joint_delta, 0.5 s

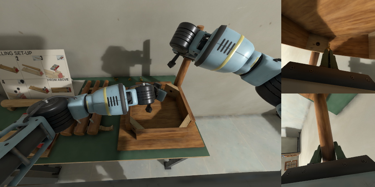R joints 117 31 -78 88 36 -104 90, 680 -276 256, 55 -54 -64, 71 71 1, 37. L joints 99 8 -86 89 25 -54 57, 597 -135 105, 65 -50 -58, 62 79 2, 3. Torso joints 360. Base. Camera 209 -4 519, 66 -3 -75, -5 -100 0

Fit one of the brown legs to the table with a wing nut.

R498496504521501478512490 L500500500501499500500497 B500500500
